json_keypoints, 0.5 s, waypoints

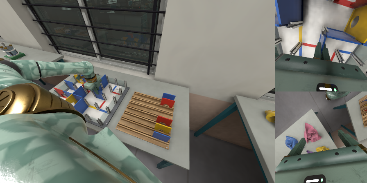R 403 -412 461, 0 0 -100, 0 100 0, 110. L 290 575 77, 0 0 -100, 94 34 0, 3. Base. Head 41 48. Camera 131 51 592, 51 44 -74, 65 -76 0
{"right": {"points": [403.6, -412.6, 580.7, 403.1, -477.5, 460.6, 403.2, -347.5, 460.8]}, "left": {"points": [290.2, 574.4, 197.0, 301.2, 578.6, 77.0, 279.5, 570.7, 77.0]}, "base": [0.0, 0.0, 0.000], "head": [0.708, 0.831]}

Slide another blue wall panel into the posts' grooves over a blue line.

{"right": {"points": [403.6, -412.3, 580.6, 403.2, -477.3, 460.6, 403.3, -347.3, 460.7]}, "left": {"points": [289.1, 574.4, 195.5, 310.5, 582.7, 75.5, 267.7, 567.1, 75.4]}}
